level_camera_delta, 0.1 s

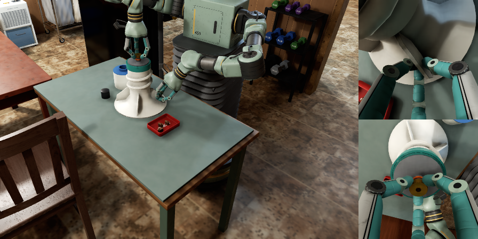R -161 539 1159, 0 100 0, 77 0 63, 21, tips 0 -17 145, 16 7 145, -18 10 146. L -68 746 1150, -58 81 1, 2 0 100, 1, tips 0 15 145, 4 -1 146, -6 -2 146. Base. Camera 1550, 2 61 80, 100 -3 0

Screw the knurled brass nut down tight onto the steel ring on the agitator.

R503500498499485501499t500498500i502501500m500501500 L499501501500500500520t500481489i473515476m526514478 B500500500
